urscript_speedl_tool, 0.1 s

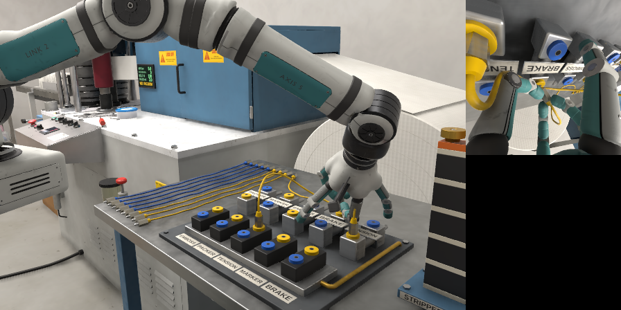R 216 316 768, -3 82 58, -4 -58 82, 19, tips 0 -12 130, 89 -29 145, 12 16 134, -12 16 133, -89 -29 145. Base. Camera 1189, -1 26 97, 100 3 0

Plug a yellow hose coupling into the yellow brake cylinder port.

speedl(in_tool([0.005, -0.003, -0.016, 0.29, 0.06, 0.02]), a=5)
rq_move(250)
set_thumb([0.000, -0.006, 0.014])
set_index([0.000, 0.000, 0.000])
set_middle([0.000, 0.000, 0.000])
set_ring([-0.002, 0.007, 0.009])
set_little([0.000, 0.000, 0.000])
set_base([0.000, 0.000, 0.00])
